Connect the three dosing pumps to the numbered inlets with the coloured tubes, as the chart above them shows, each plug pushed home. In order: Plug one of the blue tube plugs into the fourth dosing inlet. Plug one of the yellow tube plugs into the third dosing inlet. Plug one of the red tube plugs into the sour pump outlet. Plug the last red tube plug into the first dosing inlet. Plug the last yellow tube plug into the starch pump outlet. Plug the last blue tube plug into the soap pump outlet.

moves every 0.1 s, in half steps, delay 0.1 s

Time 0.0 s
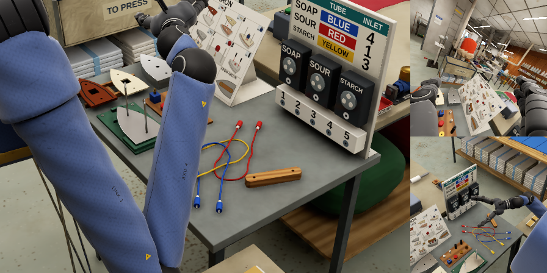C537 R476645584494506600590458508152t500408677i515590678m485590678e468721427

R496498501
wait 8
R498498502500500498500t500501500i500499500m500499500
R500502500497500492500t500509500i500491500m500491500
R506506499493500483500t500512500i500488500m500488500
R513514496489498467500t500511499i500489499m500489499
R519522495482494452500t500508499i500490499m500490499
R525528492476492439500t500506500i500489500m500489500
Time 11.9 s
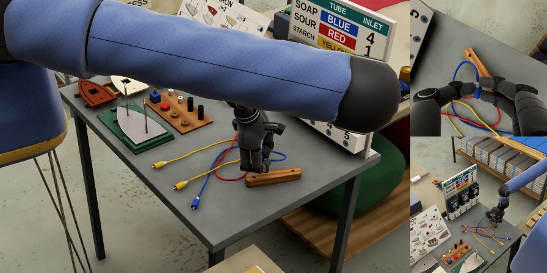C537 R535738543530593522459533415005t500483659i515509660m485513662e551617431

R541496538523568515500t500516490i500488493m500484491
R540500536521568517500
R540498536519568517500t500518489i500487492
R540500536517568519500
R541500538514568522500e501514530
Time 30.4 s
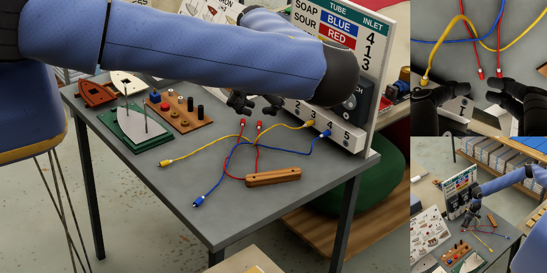C537 R534737601526591532409512539028t500474659i515525660m485525660e547633474

R466518516501484494500
R483508507502492498500
hold
R498498500500500500500
hold
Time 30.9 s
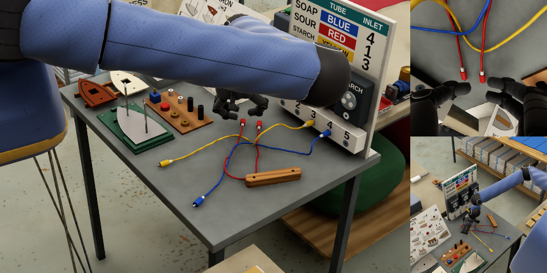C537 R526742605525590535405516526028t500474659i515525660m485525660e546636478

hold
R496502501496500503500
R496506501493502505500
R494514503487504510500
R492520503482506515500
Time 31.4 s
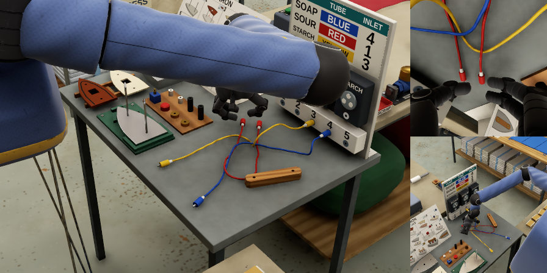C537 R525743605524591533405516526028t500474659i515525660m485525660e545636480

R490524504480508515500e488502551
R490526504482506513500e486502551
R494524503487504510500
R498520500493502505500
R496514499496502503500
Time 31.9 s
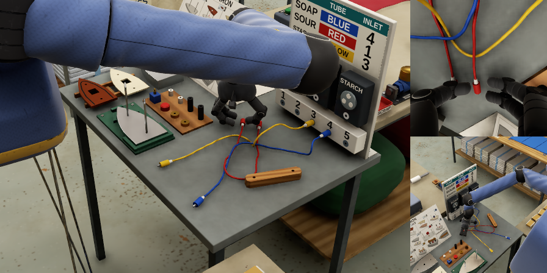C537 R524750606513597518405507529028t500474659i515525660m485525660e543637490

R496508499
R498504500
hold
Ri500500501
Ri500500501
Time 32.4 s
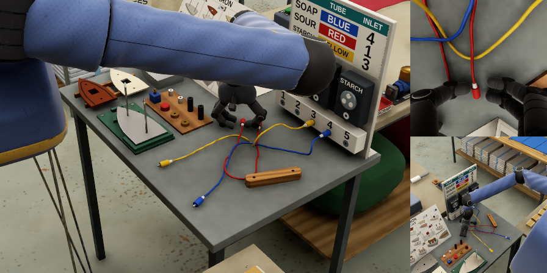C537 R524753606512598517405507530027t500474658i515524659m485525660e542639491

hold
hold
Rt500505500i500496501m500495500
hold
Ri500496501m500495500
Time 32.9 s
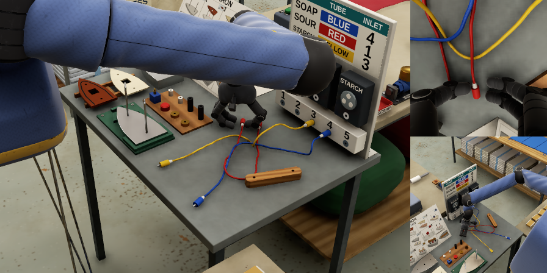C537 R523753606512598516405507530027t500475659i515524659m485524660e542639492

Rt500503500i500496500m500495499
Rt500503500i500496501m500495500
Rt500503500i500496501m500495500
Rt500498500i500496501m500501500
Ri500495501
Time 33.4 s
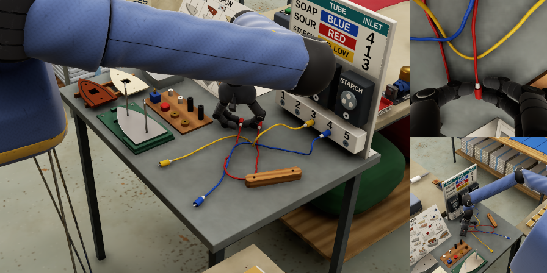C537 R524753606512598516405506530013t500481659i515516660m485516661e542639492

Ri500495500
Ri500495500
Ri500495500
Rt500504499i500499500m500498499
Rt500510496i500495497m500492497
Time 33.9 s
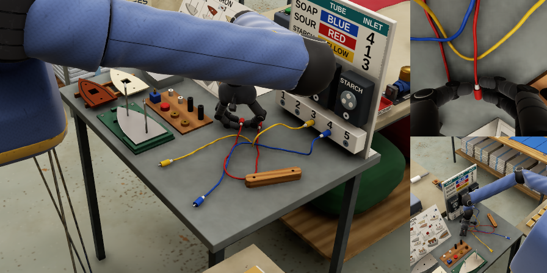C537 R524753606512598516405506530013t500478659i515509660m485518660e542639491

Rt500515492i500492494m500488494
R498496500t500511495i500493496m500491496
R498492500t500510495i500492496m500491496
R500482500500502498500t500510495m500490496
R503466495502506498500t500511494i500491495m500489495
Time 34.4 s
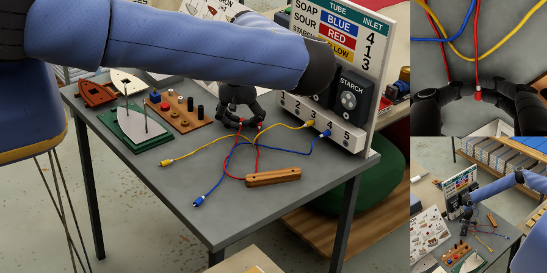C537 R524752606512598517405507530005t500484657i515508659m485516660e542639491

R512448488508514497500
R524432476513522496500t500512494i500490495m500488494
R542420463517530493500
R559416452521536492500t500513493i500489495m500487494
R572422448518540497500t500515491i500488493m500485492e522470413
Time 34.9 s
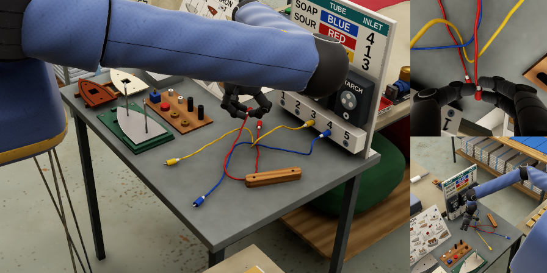C537 R530738601519596522411507545004t500485658i515508659m485516660e546633480

R582432446507540505500i500487493e520460434
R590442457496538513500e519436468
R594454468489538518500t500516491e517408507
R590468481486534516500e513408528
R576480494488528512500e506436534
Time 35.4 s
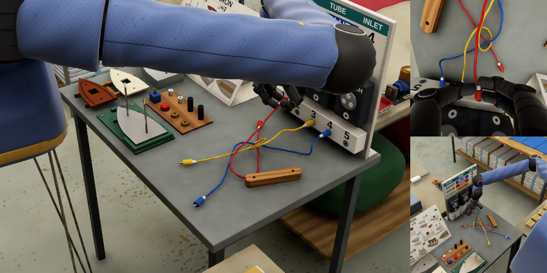C537 R552722588521596520432500573004t500485658i515507660m485515661e552619467

R555492499491518508500e501460530
R531496505497510505500e500472522
R513498506e499482518
Rt500516490i500488493m500484492
hold
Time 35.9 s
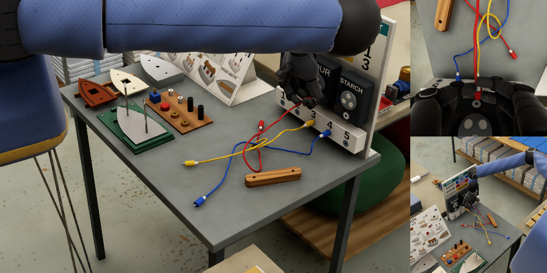C537 R565720587516598512444499583002t500485659i515505659m485515661e553607473

hold
hold
hold
hold
hold
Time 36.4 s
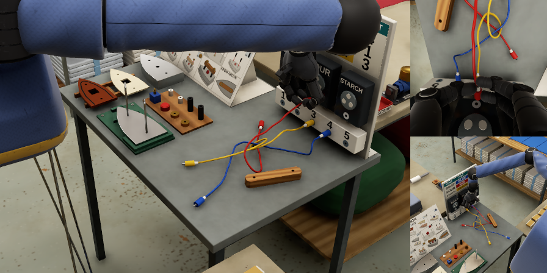C537 R565721587516598511444500583001t500485659i515504659m485515660e553606474

hold
hold
hold
hold
hold
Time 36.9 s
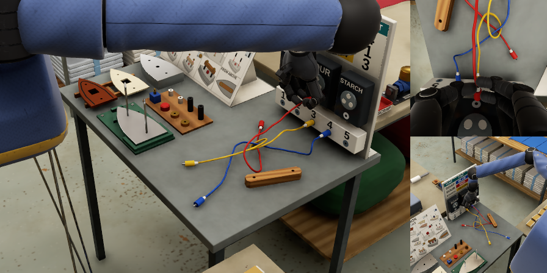C537 R565720587516598511444500583001t500485659i515504659m485514660e553606474

hold
Rt500517489i500489493m500484492
hold
hold
hold
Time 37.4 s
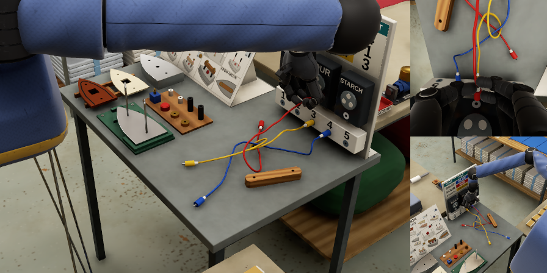C537 R565720587516598511444500583001t500485659i515504659m485514661e553606474

hold
hold
hold
hold
hold
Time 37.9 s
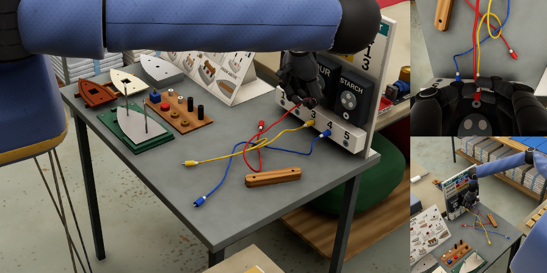C537 R565720587516598511444500583001t500485660i515504659m485514661e553606474

hold
hold
hold
hold
hold
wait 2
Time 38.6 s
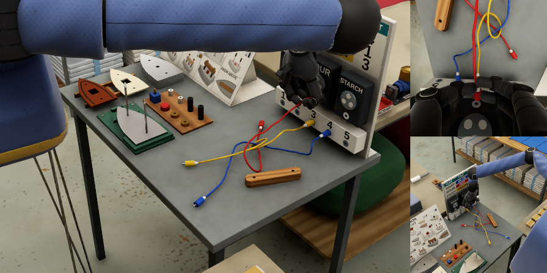C537 R565720587516598511444500583001t500485660i515504659m485514661e553606474

hold
hold
hold
hold
hold
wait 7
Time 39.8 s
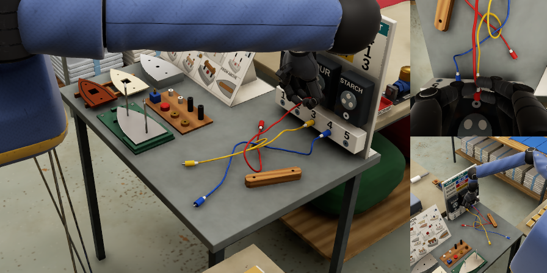C537 R565720587516598511444500583001t500485660i515504659m485514661e553606474

hold
R498498500501500496500
R496498501503502493500
R494498499506504489500
R493500497510504484500
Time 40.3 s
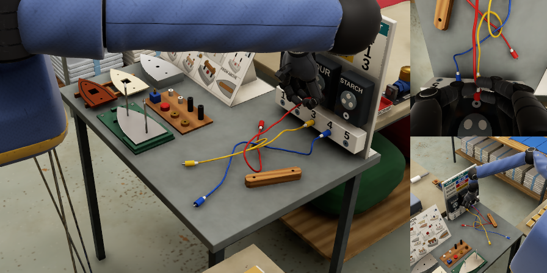C537 R565721587518597512444500583001t500485660i515504659m485514661e553607473

R493502495513504482500
R493502497513504482500
R494500499508502487500
R494500501505502491500
R496500501503500493500
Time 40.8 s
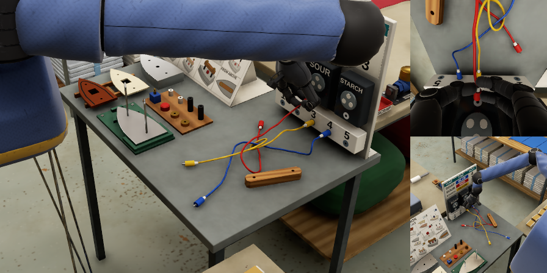C537 R565721587532592520447500585001t500485660i515504659m485514661e553609467

hold
hold
hold
R496496503
hold
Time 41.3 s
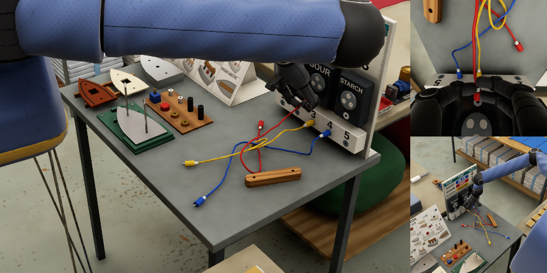C537 R565721587535591521447500585001t500485660i515504659m485513661e553609467

hold
hold
hold
hold
hold
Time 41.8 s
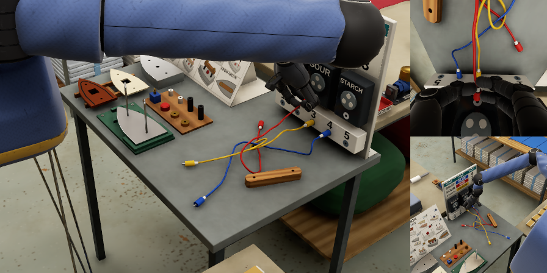C537 R565721587535591521447500585001t500485660i515504659m485513661e553609467

hold
hold
hold
hold
hold
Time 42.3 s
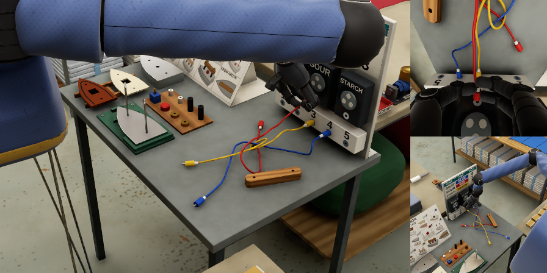C537 R565721587535591521447500585001t500485660i515503659m485513661e553609467

hold
hold
hold
hold
R500498502500498502500
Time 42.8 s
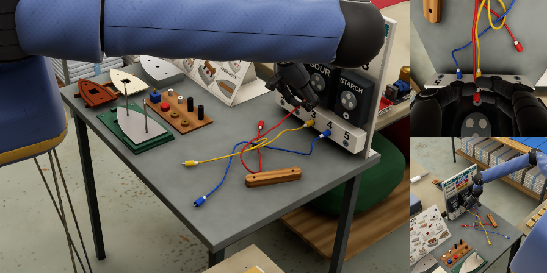C537 R565721587535591521447500585000t500485660i515503659m485513661e553609467

R503500506498494502500
R510498509498494502500
R512498512498494502500
R514498512498496502500
R512498512
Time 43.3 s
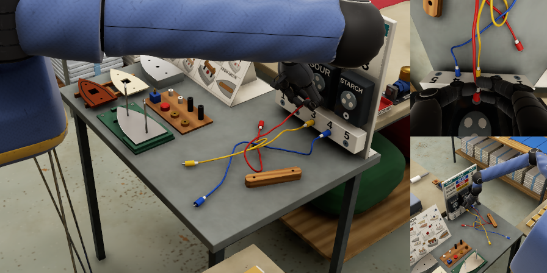C537 R567722588532592522444500583000t500485660i515503659m485513661e553609467

R514496514
R516496514
R516494514
R514496512
hold
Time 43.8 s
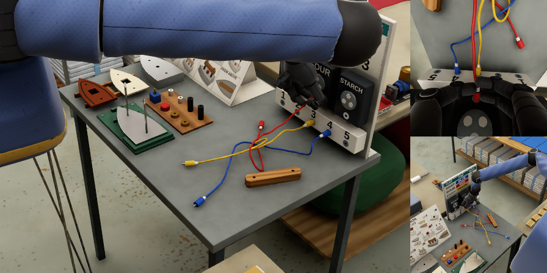C537 R569722590531593522443500582000t500485660i515503659m485513660e553610469

hold
R514496514
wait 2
R505496507t500516490i500492495m500487493e500494502
R501496504t500506496i500503499m500497497
R498496502t500494498i500516501m500507499
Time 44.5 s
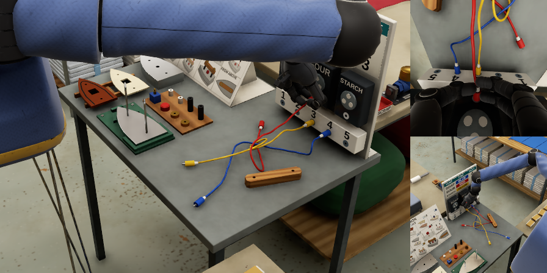C537 R569722590532592522443500582001t500485659i515503658m485513660e553609469

Rt500490500i500518502m500511500
Rt500489501i500518502m500512501
Rt500491501i500509501m500506501
Rt500497500
Rt500501500
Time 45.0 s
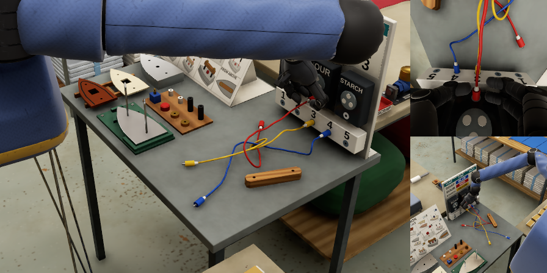C537 R569722591531592522443500582028t500473659i515524660m485524660e553609469

R493494497t500502500
R489488498i500499500
R482480499500496498500
R472474501500492498500
R453470510499484496500
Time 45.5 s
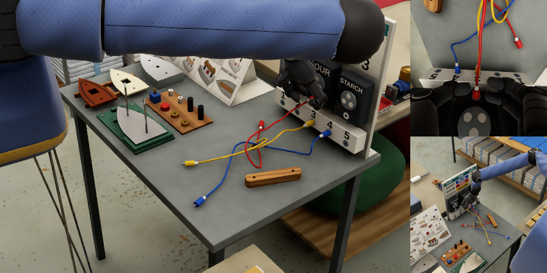C537 R567720590532592522442500582027t500474659i515524660m485524660e553608468

R433474523497474494500
R419496536497462492500e498494525
R414524543496452490500
R421558539494448489500
R434584531490450487500
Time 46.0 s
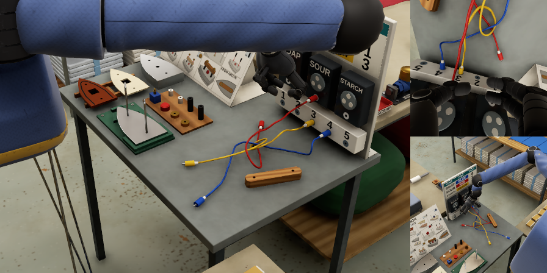C537 R551718596530591529422506563027t500474659i515524660m485524660e553606472

R453592520490454487500e489544532
R464586514492460489500e490536526
R479562508496472490500
R487540504499484494500
R494518501500492498500
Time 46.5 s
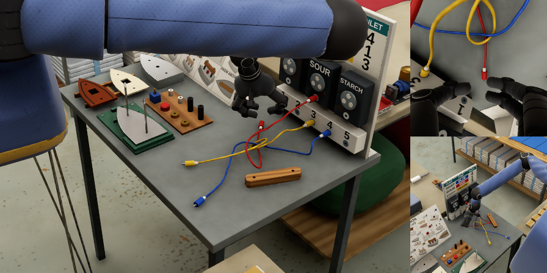C537 R539739602528590532406519529027t500474659i515524660m485524660e550615481

R498504500
hold
R498498500
hold
hold
R498502500498500502500
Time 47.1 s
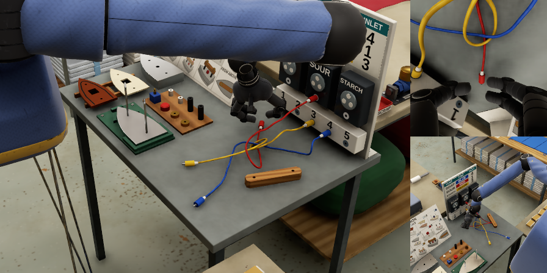C537 R539742602528590533405520525027t500474659i515524660m485524660e550617481

R498506502495498509500
R496514503492498515500
R496520503489496522500
R498526502490496524500
R498526502489498522500
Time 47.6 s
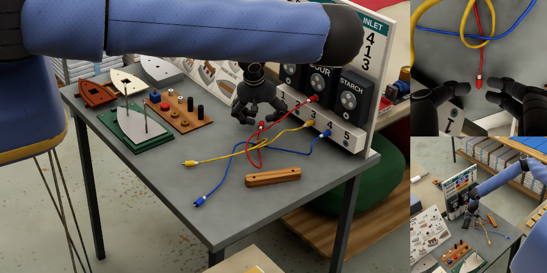C537 R538746602515595528403509522027t500474659i515524660m485524660e549618482

R496524503492498515500
R496520503495498509500
R498514500
R498508500
hold
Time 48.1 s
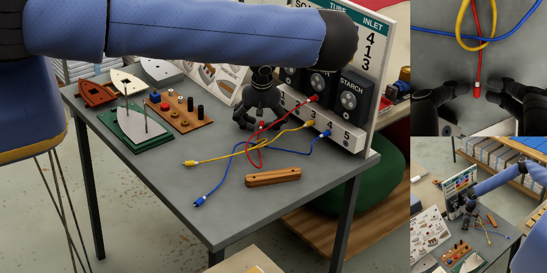C537 R538752603505597524402500521027t500474659i515524660m485524660e548622485

R498500500
hold
R498500500i500501501
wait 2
Rt500505500i500496501m500495500
hold
Rt500505500i500495501m500495500
Rt500503500i500495500m500495500
